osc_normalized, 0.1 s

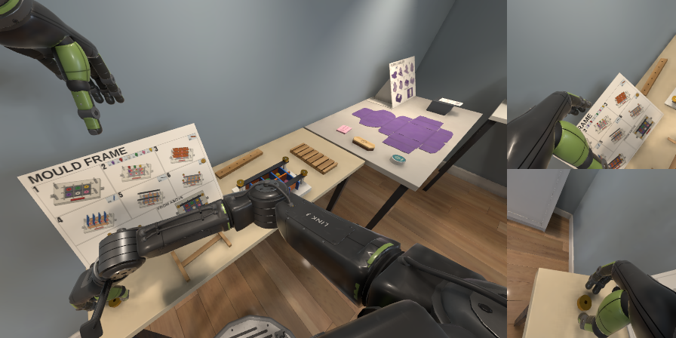R 300 274 29, 1 2 -100, 15 99 2, 38, tips 15 20 124, 24 74 125, 6 74 126, -10 40 66, -21 39 59. L 443 128 424, 0 0 -100, -100 0 0, 96, tips 15 12 123, 21 -106 124, 4 -106 125, -13 -107 122, -28 -104 102. Base. Camera 102 -22 550, 70 -22 -68, -29 -96 0

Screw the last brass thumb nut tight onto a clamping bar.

[-0.001, 0.001, -0.021, 0.000, 0.000, 0.000, 0.20, 0.000, 0.000, 0.000, 0.000, 0.000, 0.000, 0.000, 0.000, 0.000, 0.000, 0.000, 0.000, 0.000, 0.000, 0.000, 0.000, 0.000, 0.000, 0.000, 0.000, 0.000, -1.00, 0.000, 0.000, 0.000, 0.000, 0.000, 0.000, 0.000, 0.000, 0.000, 0.000, 0.000, 0.000, 0.000, 0.000, 0.000, 0.000, 0.000, 0.000]
